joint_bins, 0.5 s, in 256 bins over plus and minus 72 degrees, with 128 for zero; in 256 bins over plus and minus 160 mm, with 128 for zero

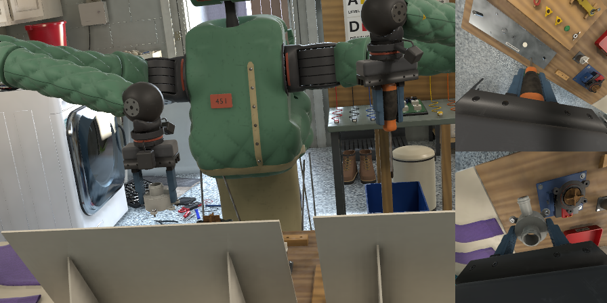R joints 116 41 -115 119 -77 74 74, 662 -118 156, 0 0 -100, 4 100 0, 59. L joints 99 69 -79 120 102 -104 70, 624 379 282, 0 0 -100, 30 -95 0, 29. Torso joints 631. Camera 1869 259 584, -95 -17 -27, -14 98 -12

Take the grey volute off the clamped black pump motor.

118 130 120 128 114 118 128 77 128 128 128 128 128 128 128 0 127
